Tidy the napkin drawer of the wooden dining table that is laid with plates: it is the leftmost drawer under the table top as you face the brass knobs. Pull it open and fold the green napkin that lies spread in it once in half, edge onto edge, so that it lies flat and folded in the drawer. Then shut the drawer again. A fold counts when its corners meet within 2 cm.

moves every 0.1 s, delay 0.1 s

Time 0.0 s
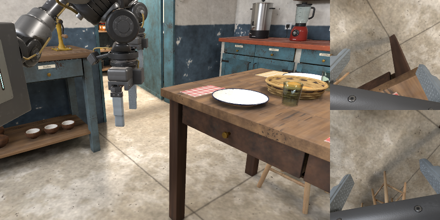C521 R478557397500600500514500599110e433460353 L475548504500600500514500599110e418462526

hold
R496500494
R490501484
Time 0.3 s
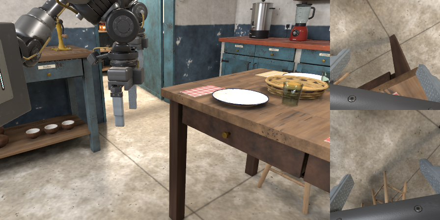C521 R478557397500600500514500599110e433460353 L475548504500600500514500599110e418462526

R482502469
R475502456
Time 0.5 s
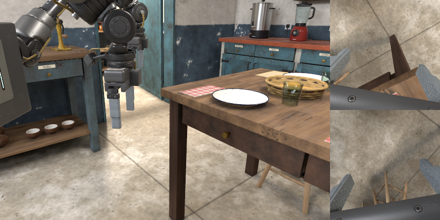C521 R476558395500600500514500599110e433459351 L475548504500600500514500599110e418462526

R470502447
R466503443
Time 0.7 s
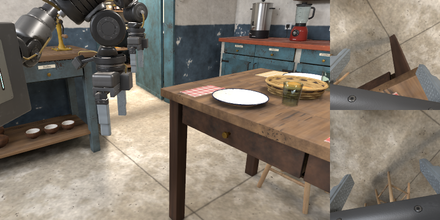C521 R471558384500600500514500599110e431456344 L475548504500600500514500599110e418462526

R465504442
R465504442e489494441
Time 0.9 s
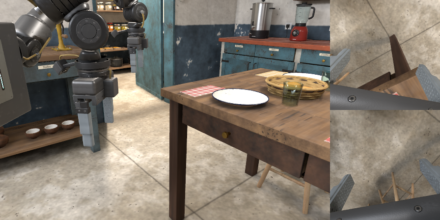C521 R464559373500600500514500599110e429452334 L475548504500600500514500599110e418462526

R466503441e492503432
R466504441e492512426
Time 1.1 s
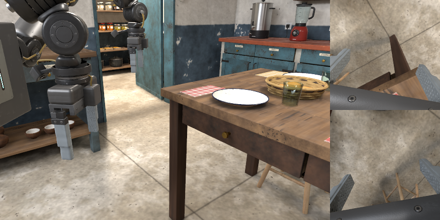C521 R457560362500600500514500599110e426450323 L475548504500600500514500599110e418462526

R467504443e489517428
R468504446e485519432
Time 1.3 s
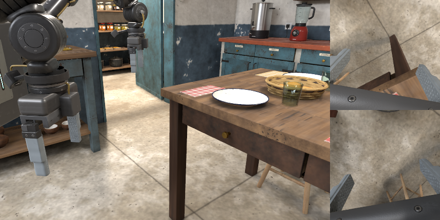C521 R450560350500600501514499599110e425452309 L475548504500600500514500599110e418462526

R473502454e485519443
R480502465e487515458
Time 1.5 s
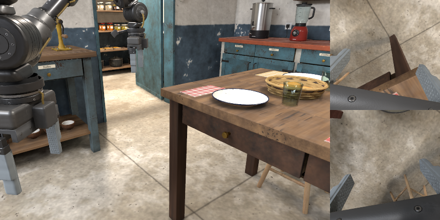C521 R446561343500600501514499599110e422456295 L475548504500600500514500599110e418462526

R489501479 L500500500
R495501491
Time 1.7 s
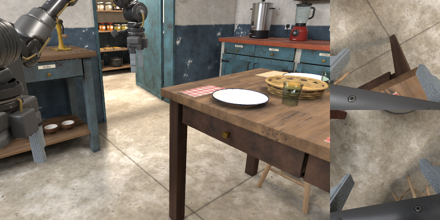C521 R441561335500600501514499599110e419459286 L475548504500600500514500599110e418462526

hold
hold
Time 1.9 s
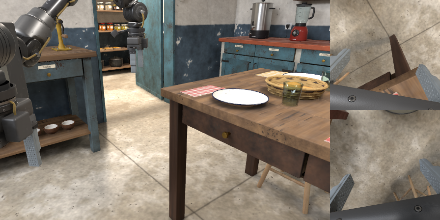C521 R440562333500600500514500599110e418460283 L475548504500600500514500599110e418462526

hold
hold
hold
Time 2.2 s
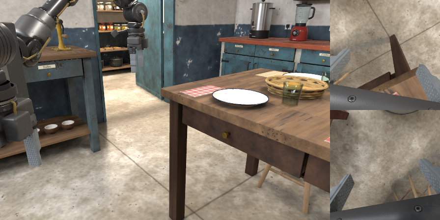C521 R440561333500600500514500599110e418460283 L475548504500600500514500599110e418462526

L500500502499500499500
L501500504498500498500
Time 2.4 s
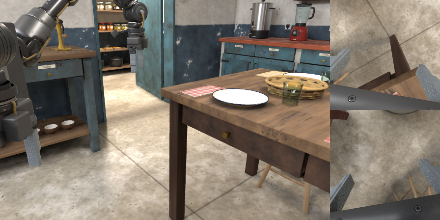C521 R440561333500600500514500599110e418460283 L475548504500600500514500599110e418462526

L501501506497500497500
L502502507496499496500
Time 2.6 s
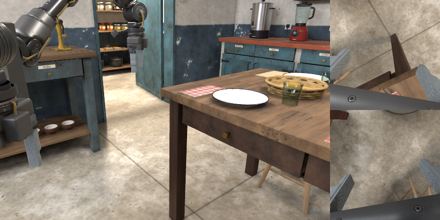C521 R440561333500600500514500599110e418460283 L475548505501600498514502599110e417463527

L502503508495499495500
L503503509494500495500
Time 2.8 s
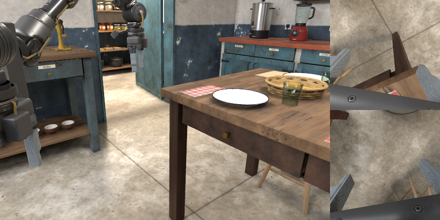C521 R440561333500600500514500599110e418460283 L476549507504600495513504599110e415465529

L503504510493500494500
L504506510492500493500
